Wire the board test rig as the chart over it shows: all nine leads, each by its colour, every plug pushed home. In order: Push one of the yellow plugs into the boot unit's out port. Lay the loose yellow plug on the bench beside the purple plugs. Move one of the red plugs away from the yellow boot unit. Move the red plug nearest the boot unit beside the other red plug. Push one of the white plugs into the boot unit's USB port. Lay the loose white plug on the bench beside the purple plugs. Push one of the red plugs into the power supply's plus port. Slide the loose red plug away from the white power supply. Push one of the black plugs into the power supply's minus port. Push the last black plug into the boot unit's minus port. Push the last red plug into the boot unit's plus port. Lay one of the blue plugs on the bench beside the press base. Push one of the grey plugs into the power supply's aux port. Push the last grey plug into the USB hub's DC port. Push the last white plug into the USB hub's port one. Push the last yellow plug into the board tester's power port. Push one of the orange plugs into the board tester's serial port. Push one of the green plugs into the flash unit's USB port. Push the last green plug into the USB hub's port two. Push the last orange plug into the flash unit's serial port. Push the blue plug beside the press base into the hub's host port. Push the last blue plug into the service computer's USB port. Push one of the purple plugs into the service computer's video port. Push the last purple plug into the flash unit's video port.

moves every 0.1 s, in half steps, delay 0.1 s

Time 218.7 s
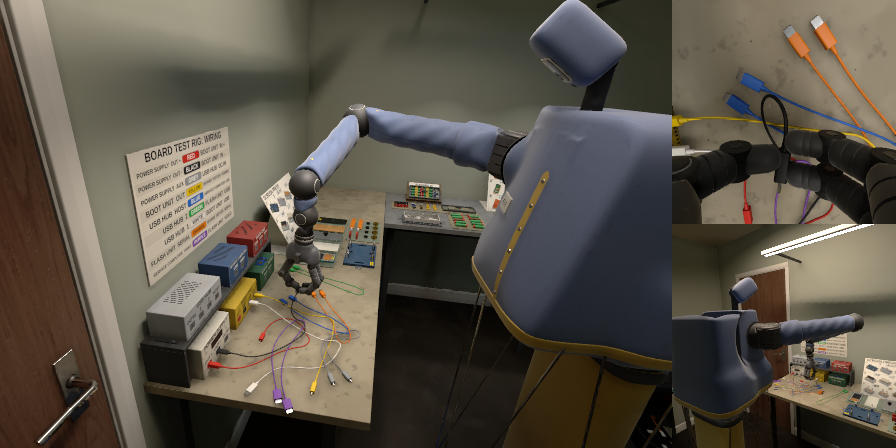C523 R479663495495600501593505464003t500486658i515510659m485512660e525534585

R473510475500566502500e474518471
R474510473501566502500e471516466
R471510474501566502500e472518464
R471514474502566500500e468506455
R465514475502566500500e467488452
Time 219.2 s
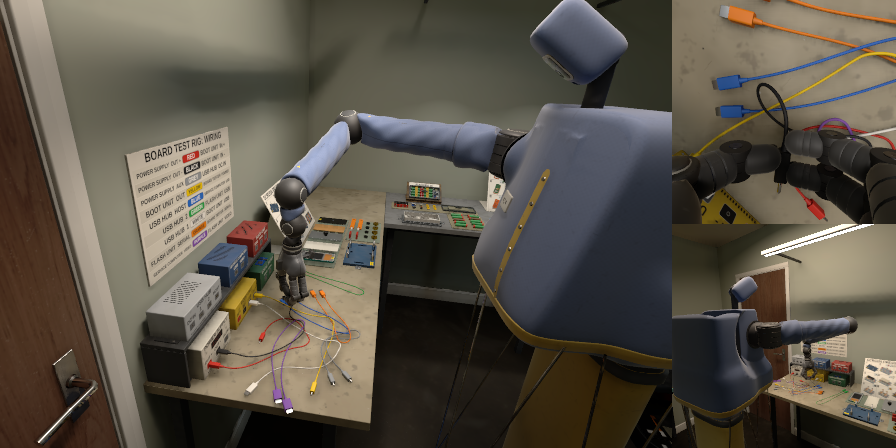C523 R471666489496600505553507415003t500486658i515510659m485512660e517539575

R463518476501566502500e471508458
R454516478501566502500
R453526482500560500500
R449524489500540502500
R455522499501520502500e484522473
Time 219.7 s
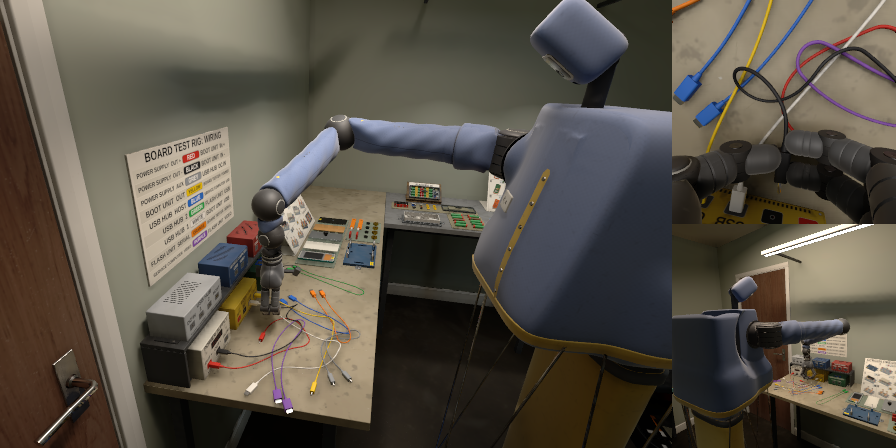C523 R460672483500600508499508400003t500486658i515510659m485512660e509543563

R473510501e490508483
hold
R502494499500500502500
hold
hold
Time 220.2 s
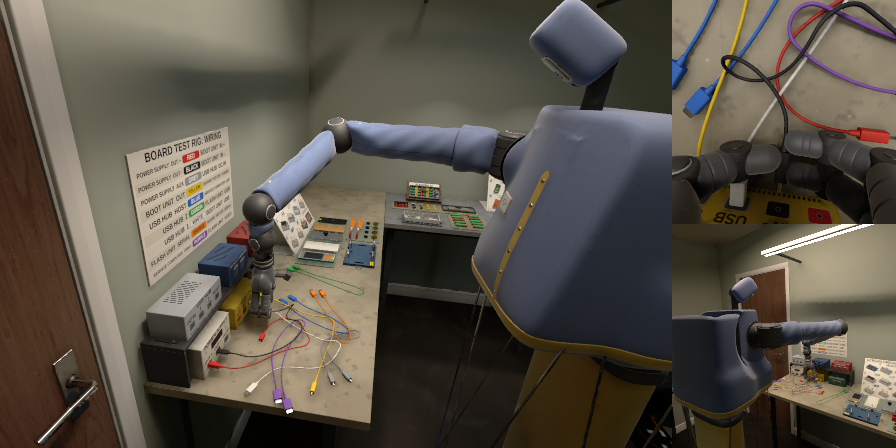C523 R453675483500600508490508401003t500486658i515510659m485512660e507545559

R486500499497500497500
R473504501495500495500
R475504502
R481504501
R487504501500502500500
